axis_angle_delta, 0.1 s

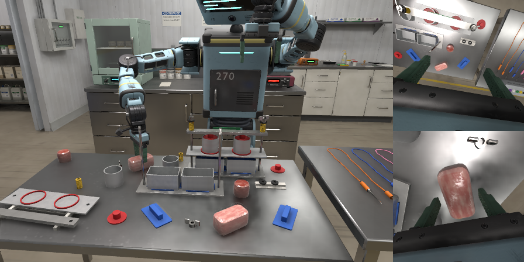R 415 -437 58, -1 0 -100, -78 -63 0, 78. L 495 55 502, 0 0 -100, 0 100 0, 110. Base. Camera 1467 -91 587, -93 -8 -35, -8 100 0

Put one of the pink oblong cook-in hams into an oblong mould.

right position: 0.1 -0.1 -0.9; rotation: -0.21 -0.97 -0.10 0.5
left position: 0.0 0.0 0.0
base: 0.0 0.0 0.0
